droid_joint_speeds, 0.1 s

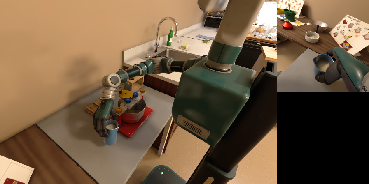R joints 74 10 -89 96 109 -56 -23, 318 214 130, -37 1 -93, -24 96 11, 53, tips 15 14 125, 21 81 126, 4 82 126, -13 75 122, -28 76 109. Torso joints 677. Base. Camera -10 450 627, 51 -63 -58, -75 -66 7

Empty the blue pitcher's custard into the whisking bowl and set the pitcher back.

[-0.03, -0.02, 0.19, -0.11, 0.29, -0.52, -0.73, 0.60, 0.000, 0.000, 0.000, 0.000, 0.000, 0.000, 0.000, 0.000, 0.000, 0.000, 0.000, 0.000, 0.000, 0.000, 0.000, 0.000, 0.000, 0.000, 0.00]
